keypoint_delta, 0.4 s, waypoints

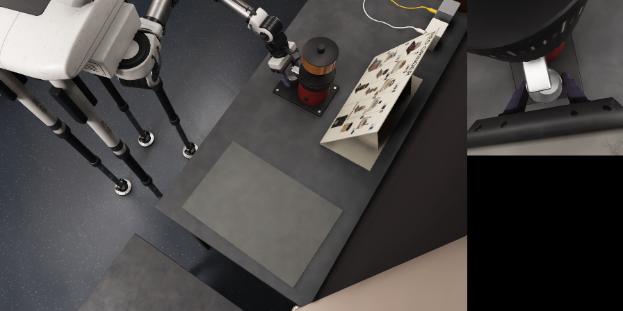R 108 1275 830, 35 91 -24, -56 0 -83, 59. Base. Camera 1324, -8 92 38, 100 8 0

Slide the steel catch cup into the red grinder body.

R495492503506500508495499492 B500500500
